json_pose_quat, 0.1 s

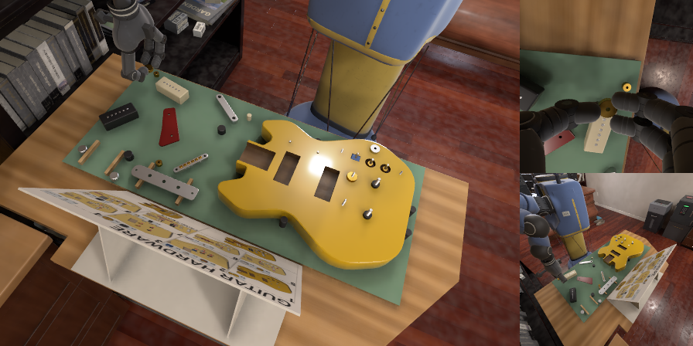R 712 -348 73, -13 -3 -99, -96 -24 14, 11, tips 0 -18 159, 15 15 161, -15 15 161. Base. Camera 1154 243 716, -47 -24 -85, -56 82 8
{"arm": {"position": [0.712, -0.348, 0.073], "rotation": [0.054, 0.785, -0.615, -0.042], "gripper": 0.011, "thumb": [0.000, -0.018, 0.159], "index": [0.015, 0.015, 0.161], "middle": [-0.015, 0.015, 0.161]}, "base": [0.000, 0.000, 0.000]}

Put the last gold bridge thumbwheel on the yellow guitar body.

{"arm": {"position": [0.715, -0.300, 0.101], "rotation": [0.055, 0.793, -0.605, -0.041], "gripper": 0.000, "thumb": [0.000, -0.012, 0.156], "index": [0.015, 0.009, 0.158], "middle": [-0.015, 0.010, 0.158]}}
